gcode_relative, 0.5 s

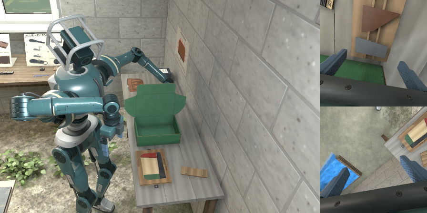R 388 -284 1248, 0 0 -100, 0 100 0, 110. L 345 549 867, 0 -1 -100, 86 50 0, 110. Base. Camera 830 -1002 2064, -26 76 -59, 93 37 6

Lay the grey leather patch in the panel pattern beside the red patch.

T2 G91 G1 X-4.5 Y-3.9 Z-35.1 A0.1 B0.6 C1.0 S110.0
